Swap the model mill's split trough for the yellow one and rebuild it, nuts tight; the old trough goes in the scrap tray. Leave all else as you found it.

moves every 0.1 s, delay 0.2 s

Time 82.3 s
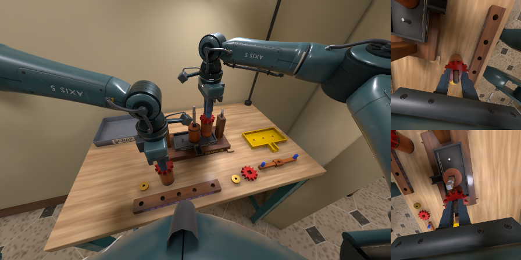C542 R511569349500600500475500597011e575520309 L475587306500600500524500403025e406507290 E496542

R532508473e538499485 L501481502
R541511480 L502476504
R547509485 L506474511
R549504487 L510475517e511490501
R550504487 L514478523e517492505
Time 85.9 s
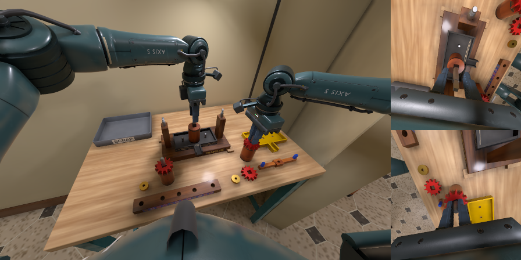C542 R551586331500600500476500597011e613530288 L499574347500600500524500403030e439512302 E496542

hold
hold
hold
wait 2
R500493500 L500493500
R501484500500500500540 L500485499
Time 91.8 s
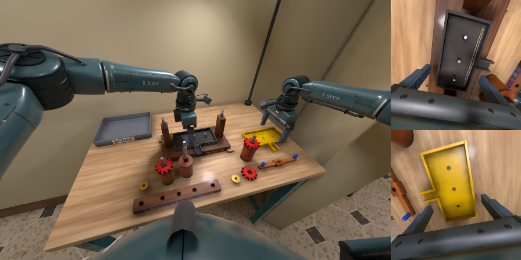C542 R585601358500600500476500597109e614537289 L492595345500600500523500403110e432521304 E496542

R501514501 L500514499
R500514501 L501515500
R500512500 L500512500
R500508500 L500508500e502500500
R500504500 L500504500
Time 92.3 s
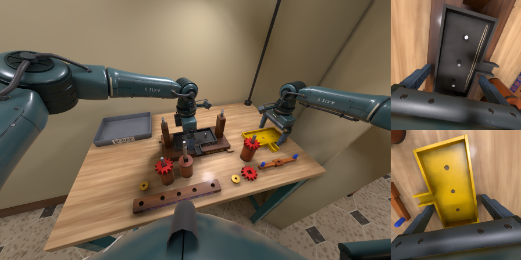C542 R585608358500600500476500597109e613539289 L493601345500600500523500403110e432524305 E496542

hold
hold
R500500500500500500473 L500500500500500500473
hold
hold
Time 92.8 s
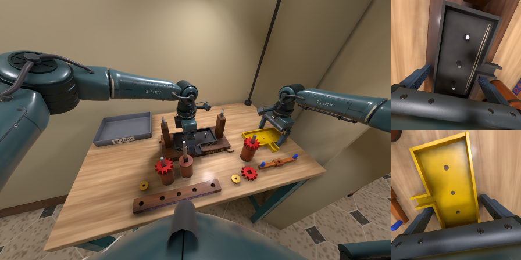C542 R585609358500600500476500597104e613539290 L493602345500600500523500403105e433523305 E496542

hold
hold
hold
hold
R500500500500500500490 L500500500500500500490
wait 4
R500492500 L500491500
R499483500 L500481500
R495471499 L500468500
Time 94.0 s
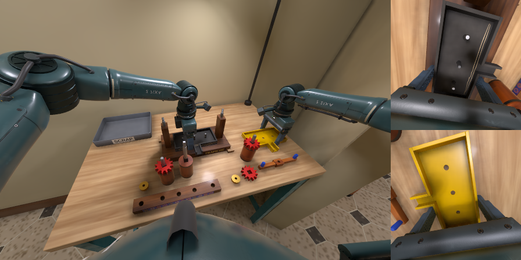C542 R585608358500600500476500597089e613539289 L492602345500600500523500403089e433523305 E496542

R489464498 L500459499
R483458498 L500453500
R479454498500500500500e494481504 L500451500
R478453498e492479505 L500452500
R477454498e490480506 L498452500
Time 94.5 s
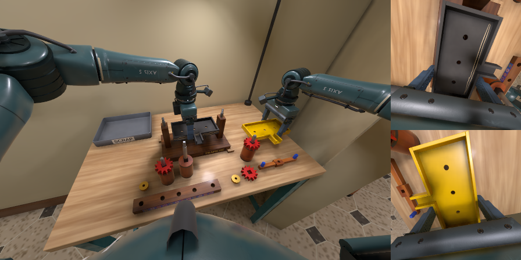C542 R580590357500600500476500597089e612532290 L492582345500600500523500403089e432513301 E496542

R475455497 L487457504
R472458497 L473465508
R465464496 L461478512
R459472495 L453491515
R453482495 L450504517500500500500
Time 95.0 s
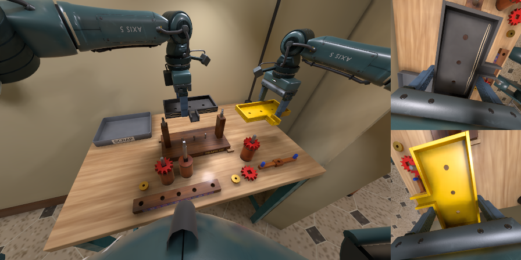C542 R566566356500600500476500597089e605522294 L485559348500600500523500403089e426506297 E496542

R450491495 L452513516e474507495
R449497495 L453520515
R449499494 L455523514
R449500494e469492513 L456525514
R449500494 L456526515
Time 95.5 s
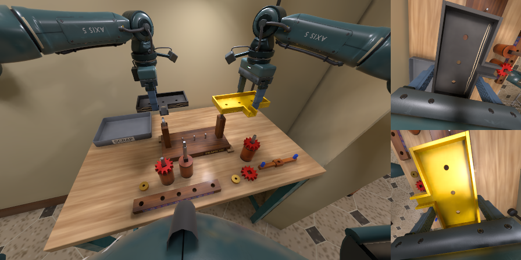C542 R540559353500600500476500597089e591518302 L458565356500600500523500403089e413511295 E496542

R450500495 L456526514
R450502495 L456526514
R456510495 L457526514
R465520496 L457526514
R480532498 L457526515
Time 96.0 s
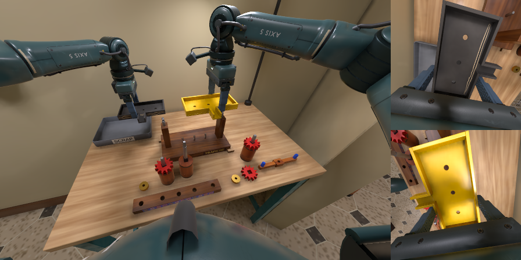C542 R512560350500600500476500597089e572515309 L435579364500600500523500403089e405521295 E496542

R493539499 L458526514
R500543499 L466525511
R501541500 L476523508
R501538500 L488518504
R500533500 L497513501
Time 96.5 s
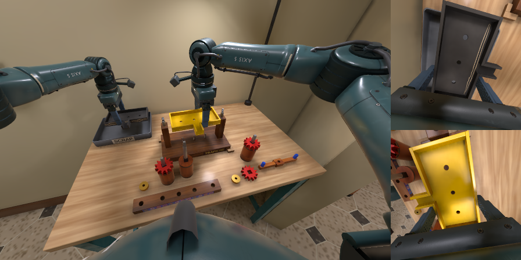C542 R505579349500600500476500597089e570525312 L413593371500600499523500403089e405531297 E496542

R500523499e499509502 L500506500
R500514499e499503501
R500506500
hold
hold
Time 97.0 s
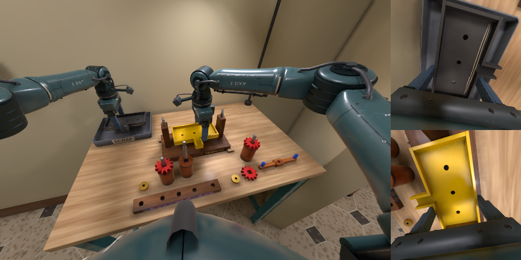C542 R505593349500600500476500597089e570530312 L411598372500600500523500403089e405533297 E496542

hold
R500500500 L500501500
R500501500 L500503500
R500502500 L500504501
R500504500 L500504501
R500505500 L500505501
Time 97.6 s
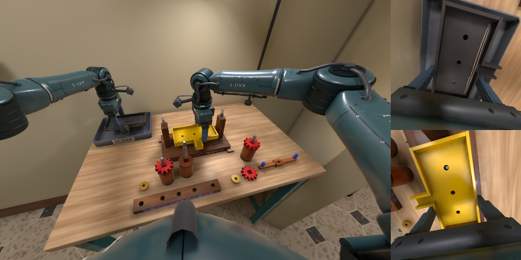C542 R505594349500600500476500597089e570530313 L411599372500600500523500403089e405534298 E496542

R500504500 L500505500
R500504500 L500505500
R500505499 L499505500
R500505500 L500505501
R500505500 L500505501
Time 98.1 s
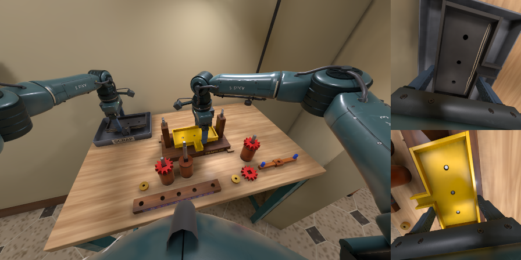C542 R505596349500600500476500597089e570531313 L411602372500600500523500403089e406536298 E496542

R500505500 L500504501
R500504499 L500504501
R500504500 L500505500
R500505500 L500505500
R500505500 L499505500
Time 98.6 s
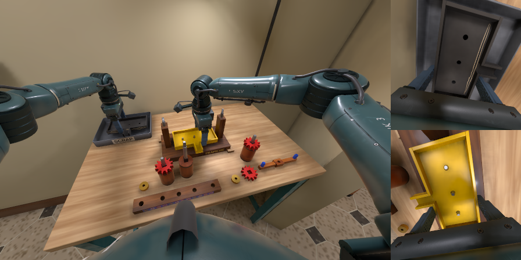C542 R505599349500600500476500597089e570533313 L411605373500600500523500403089e406537299 E496542

R500504500 L500505500
R500504500 L500504500
R500505500
R500504500
hold
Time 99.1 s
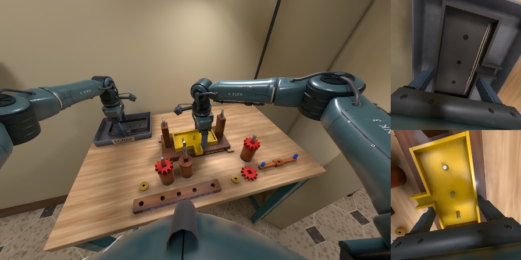C542 R505602349500600500476500597089e570534313 L411607373500600500523500403089e407539299 E496542

hold
L500502500
R500503500500500500514 L500504500500500499514
L500504501
hold
hold
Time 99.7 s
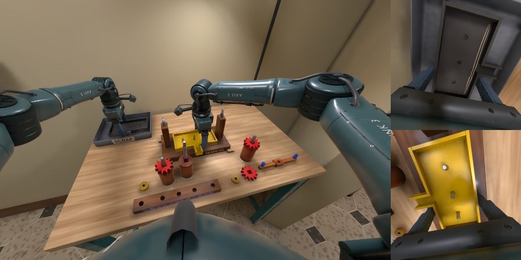C542 R505602349500600500476500597103e569534313 L411608373500600500523500403099e407539299 E496542

L500500499
hold
hold
hold
R500492500 L500492500
R501482500 L501483499
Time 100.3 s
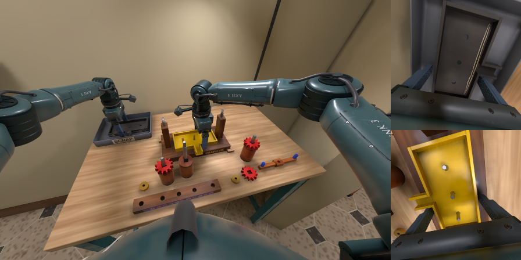C542 R505602349500600500476500597103e569535313 L411608373501600500523500403103e407539299 E496542

R505469499 L508474494e492479494
R510460497 L517470488500500500460
R515454496 L526470481500500500460
R520453495 L532473476500500500460
R525454494 L535474474500500500460
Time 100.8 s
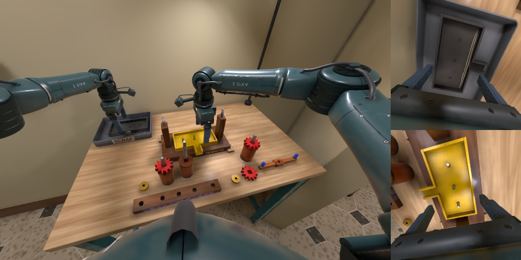C542 R508587348500600500476500597103e574526311 L416597369500600500523500403097e401528295 E496542

R530457492 L537474473500500500460
R536465490e529483484 L536474473500500500460
R542474489e535489481 L536474474
R548485488e539496478 L536474474
R551493488 L536475474
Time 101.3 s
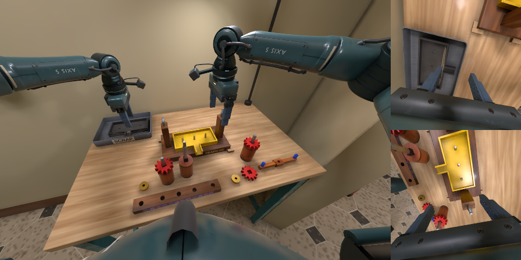C542 R524565344500600500476500597103e590517303 L435582355500600501523501403052e397517289 E496542

R551498487 L536475474
R549500487 L536474474
R544500489 L536474473e511480498
R536500491 L536475473e513480498
R524500494 L536478473e515482499
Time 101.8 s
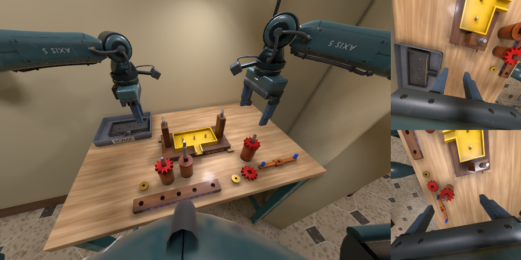C542 R551562337499600500476500597103e610520289 L455568340500600501523501403035e401507287 E496542

R514500496 L537482473
R507500499 L539487472
L540493470
L540501470
L539507472
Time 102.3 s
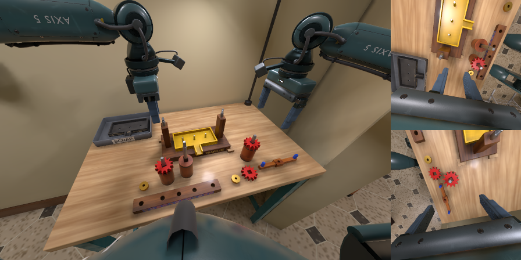C542 R561562335500600500476500597103e615522284 L475559325500600501523501403035e410499287 E496542

L531512478e522494505
L522514484
L511514492
L504512497
L500507500
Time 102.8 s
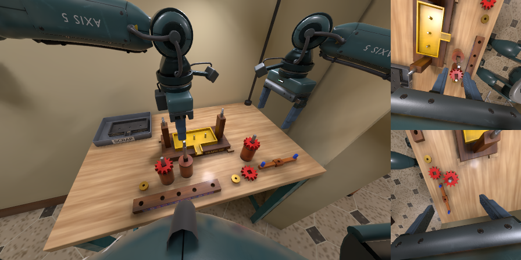C542 R561562335500600500476500597103e614522284 L492564313500600501523501403035e420497290 E496542

hold
hold
L500506501
L500513501500499500500
L499520500
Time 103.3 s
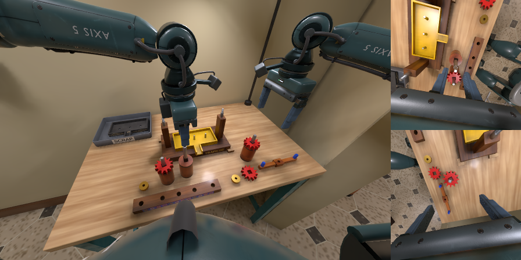C542 R561562335500600500476500597103e615522284 L492566312500600500523500403035e420498291 E496542

L499524500
L500524500
L501522500
L500516500
L500511500
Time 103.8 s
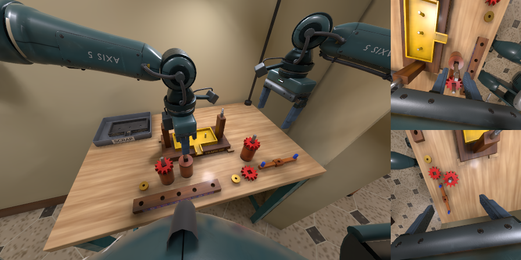C542 R561562335500600500476500597103e615522284 L492578312500600500524500403035e421503294 E496542

L500505500
hold
L500500500
L500500500500500500472
hold
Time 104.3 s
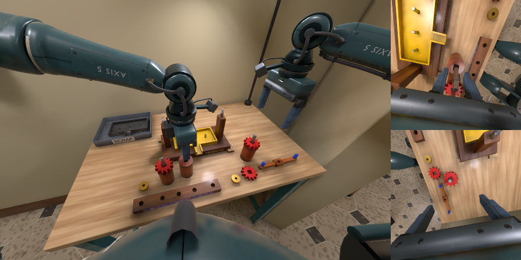C542 R561562335500600500476500597103e615522284 L492582312500600500524500403035e421504295 E496542

hold
hold
hold
hold
hold
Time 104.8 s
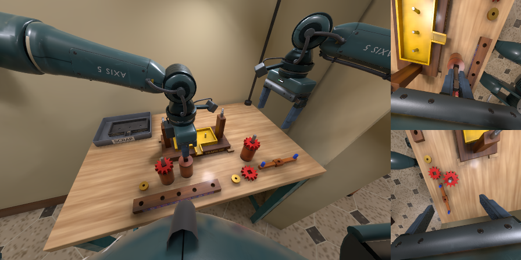C542 R561562335500600500476500597103e615522284 L492582312500600500524500403011e421504295 E496542

hold
L500491501
R499501499500500500460 L500482503
R496503498500500500460 L502474513e503490496
R493506496500500500460 L505469524
R489511495500500500460 L508468535
R486514493500500500460 L509471542
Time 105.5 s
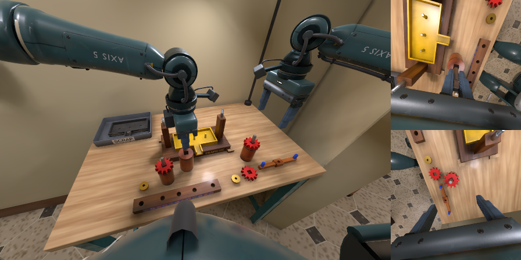C542 R559564334500600500476500597081e614522285 L493572318500600500524500403011e423501294 E496542

R485516493500500500462 L510479547
R487517494 L510488548
R491516496 L509498543
R494514497 L507505534
R497512498 L503510519
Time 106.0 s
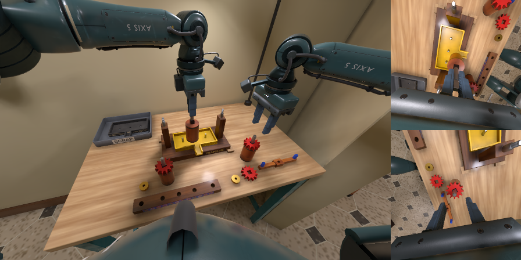C542 R552572331500600500476500597036e613524287 L498563342500600500524500403011e436506299 E496542

R499508499 L501511506
R500504499 L500507501
L500502500
hold
hold
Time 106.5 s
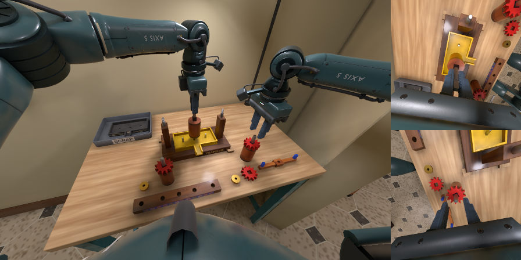C542 R551576330500600500476500597034e613526287 L499567347500600500524500403011e439509300 E496542

R500501500 L500500500
R500503500 L500501500
R500504500 L500503500
R500505500 L500504500
R500505500 L500504500
R500505500 L500505500
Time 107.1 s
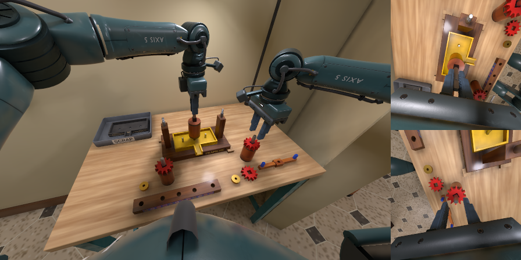C542 R551578330500600500476500597034e613527288 L499568347500600500524500403011e439510301 E496542

R500505500 L500505500
R500506500 L500505500
R500506500 L500504500
R500505500 L500504500
R500505500e499498500 L500505500
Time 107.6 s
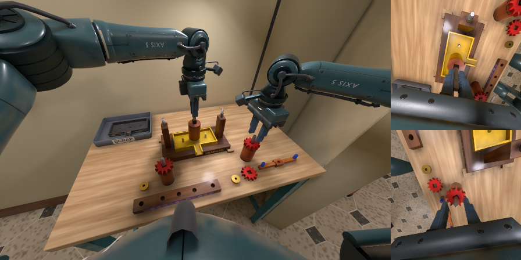C542 R551581330500600500476500597034e613528288 L499570347500600500524500403011e439511301 E496542

R500505500 L500505500e501500500
R500505500 L500504500e501499500
R500505500 L500504499e501500501
R500504500 L500505499
R500502500 L499504500
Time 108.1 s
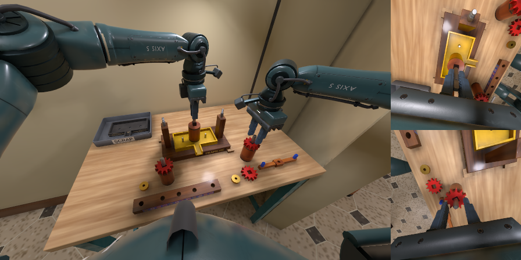C542 R551583331500600500476500597034e613528288 L499573347500600500524500403011e439511301 E496542

L500503500
hold
hold
R500503500
R500505500
R500506500
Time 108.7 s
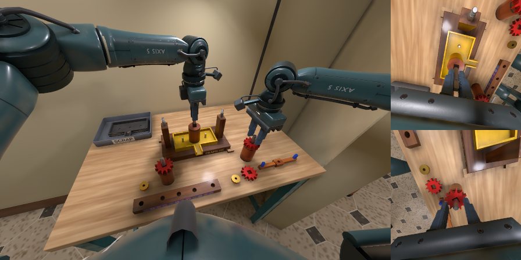C542 R551584331500600500476500597034e613528288 L499574347500600500524500403011e439511302 E496542

R500505500
hold
hold
R500500501500501500472 L500503500500500500514
hold
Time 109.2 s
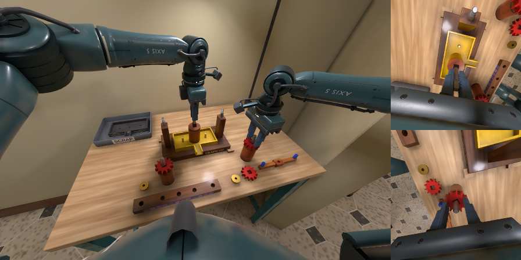C542 R551586330500600500476500597034e613529288 L499574347500600500524500403011e439511302 E496542

R500500500500500500500
hold
hold
hold
hold
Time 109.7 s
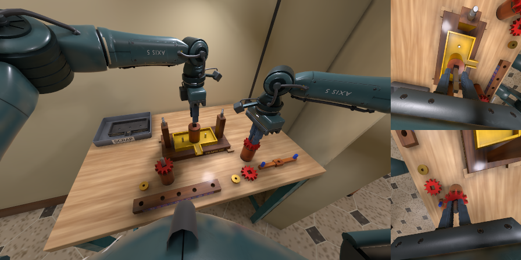C542 R551586330500600500476500597011e613529288 L499575347500600500524500403025e439512302 E496542

hold
L500491500
R500499500 L500480500
R500494500 L500469500
R498487501 L497463498499500500509
R492483502 L483468491
R484483504 L467480484
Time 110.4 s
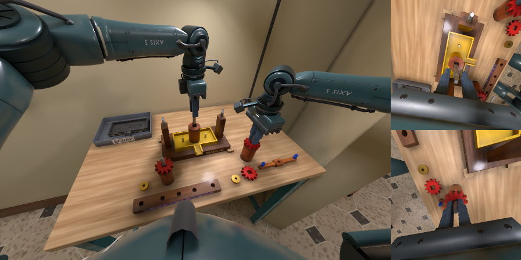C542 R551585330500600500477500597011e613528288 L499565347500600500524500403025e439507299 E496542

R476483507 L456492480
R471483508 L452498478e450490482
R467484509 L450500476
R465485510 L451501475
R464485511 L453504473
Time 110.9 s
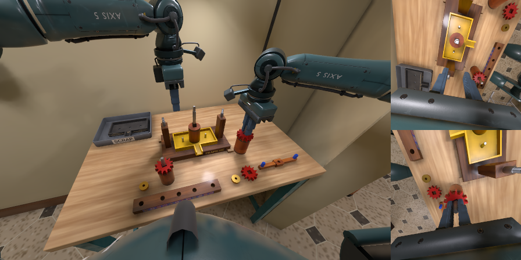C542 R540576334500600500477500597011e603523296 L479557337500600500524500403034e415501291 E496542

R464486510 L460507469
R466487511e468489514 L481513464500501501500
R470489513 L505520460e489499489
R476493516 L524523463e505496501
R482495518 L534523468e517495511
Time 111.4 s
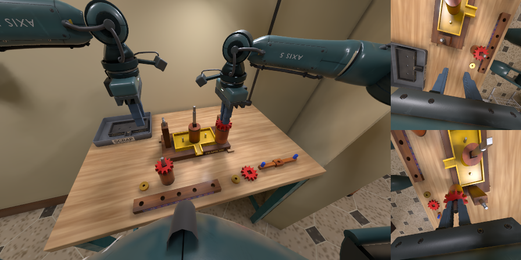C542 R521568340500600500477500597011e586518305 L461561320500600501523501403034e397502280 E496542

R487499519 L532523476e519497514
R490502517 L524522482
R492505514 L512519490
R494506510 L504513497
R496507505 L500507500
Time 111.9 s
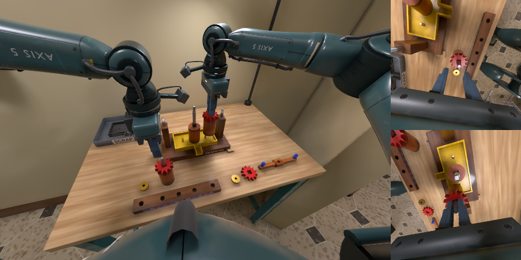C542 R512567349500600500476500597011e575518309 L475574306499600500523500403034e405502286 E496542

R498507502
R499505500 L500500500
hold
hold
hold
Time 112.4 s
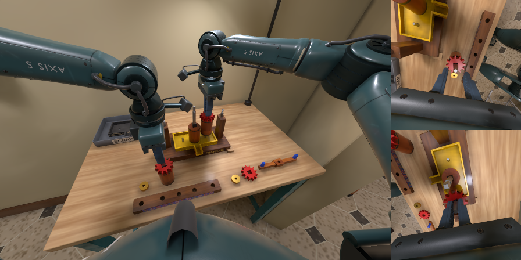C542 R511571351500600500476500597011e574520310 L475577306500600500523500403034e405502286 E496542

L500501500
R500500499 L500503501
R499502499500499500500 L500504501
R499504500 L500505500
R500505500 L500505500
R500506500 L500506500
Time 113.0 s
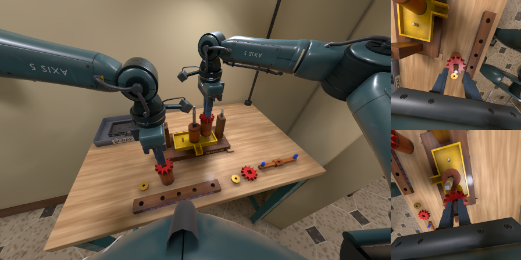C542 R510572351500600500476500597011e574520310 L475578306500600500523500403034e405503287 E496542

R500505500 L500506500
R500505500 L500505500
R500505500 L500505500
R500505500 L500506500
R500505500 L500505500
